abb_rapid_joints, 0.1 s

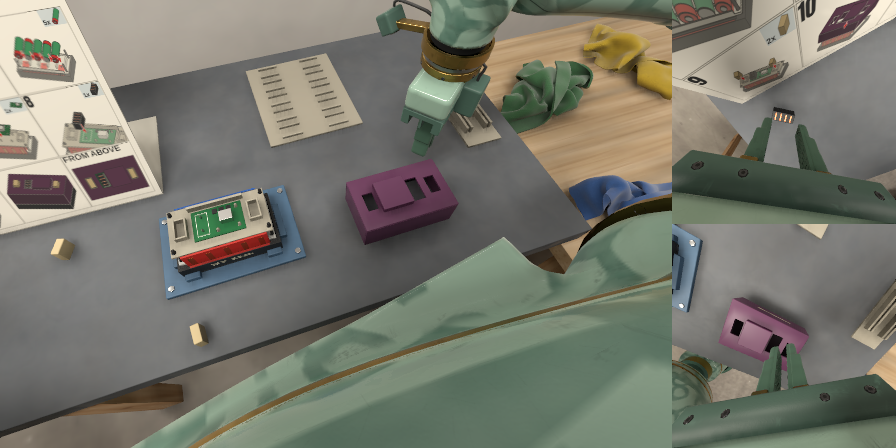R joints 85 73 -79 136 -129 114 -5, 334 -289 123, -1 0 -100, 50 -86 0, 9. L joints 80 53 -75 63 115 -108 -8, 548 455 60, -2 -1 -100, -79 -61 2, 34. Torso joints 355. Base. Head -29 62. Camera 117 -31 472, 41 -23 -88, -48 -88 0
T_ROB_R: MoveAbsJ [85.5,72.9,-78.8,135.9,-128.7,113.7,-5.0], vmax, fine, tool0;
T_ROB_R: g_MoveTo 9.4;
T_ROB_L: MoveAbsJ [80.2,53.0,-74.7,63.3,115.5,-108.1,-8.5], vmax, fine, tool0;
T_ROB_L: g_MoveTo 33.9;
Set_torso [354.5];
Set_base [0.0,0.0,0.0];
Set_head [-28.7,62.0];

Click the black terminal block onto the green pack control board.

T_ROB_R: g_MoveTo 9.7;
T_ROB_L: MoveAbsJ [78.8,52.6,-74.4,62.6,113.5,-105.7,-10.0], vmax, fine, tool0;
